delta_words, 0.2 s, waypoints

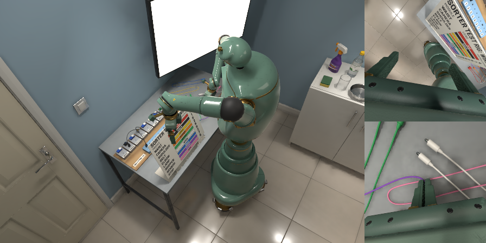R 54 1462 1435, -27 94 18, 53 -1 85, 2. L -135 988 761, 0 100 0, 3 0 100, 110. Base. Camera 1487, -7 77 64, 100 10 0

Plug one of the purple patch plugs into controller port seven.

R right 1 down 3 away 1 close 2 L right 0 B500500500
